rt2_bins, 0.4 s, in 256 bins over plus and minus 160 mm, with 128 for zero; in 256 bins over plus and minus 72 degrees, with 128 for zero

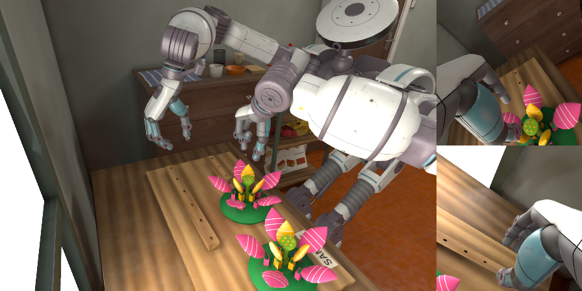R 812 7 245, -34 1 -94, 94 -2 -34, 40, tips 21 28 153, 34 88 154, 9 88 155. L 637 129 224, 0 0 -100, 0 100 0, 24, tips 22 -27 153, 22 -90 155, 9 -54 93. Base. Camera 1037 692 633, -40 -76 -50, -89 46 2

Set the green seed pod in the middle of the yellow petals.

0 128 128 128 128 128 128 168 128 128 128 128 128 128 128 128 128 128 128 156 128 128 128 203 128 128 128 128 128 128 128 128 128 128 128 128
